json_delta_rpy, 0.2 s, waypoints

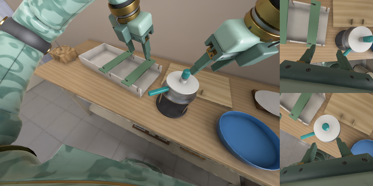R 415 -108 291, 31 16 -94, 46 -89 0, 60. L 475 97 280, 32 -16 -94, -44 -90 0, 64. Base. Camera 162 18 459, 59 15 -79, 24 -97 0

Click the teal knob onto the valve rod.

{"right": {"position": {"x": -23.6, "y": -10.1, "z": 13.6}, "rotation": {"roll": -0.1, "pitch": 0.3, "yaw": 0.0}}, "left": {"position": {"x": -0.1, "y": 0.0, "z": 0.0}}, "base": {"forward": 0.1, "left": 0.2, "turn_left": 0.0}}
